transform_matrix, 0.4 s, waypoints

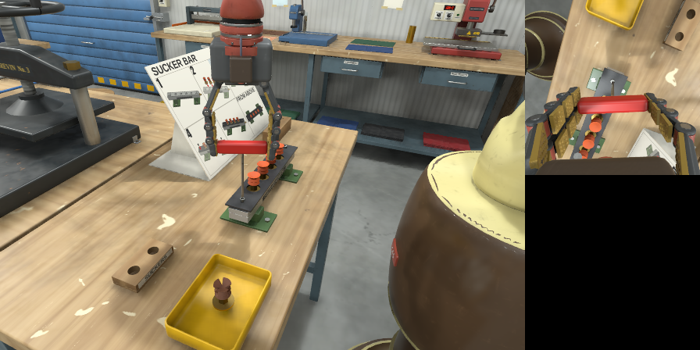R 520 58 184, 0 0 -100, 96 26 0, 88. Camera 368 554 445, 19 -83 -53, -97 -24 2
matrix: -0.264 0.964 0.003 0.520 0.964 0.264 0.000 0.058 -0.001 0.002 -1.000 0.184; gripper: 0.088

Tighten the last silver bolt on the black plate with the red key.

matrix: -0.869 0.494 0.003 0.520 0.494 0.869 -0.002 0.059 -0.004 -0.001 -1.000 0.183; gripper: 0.076
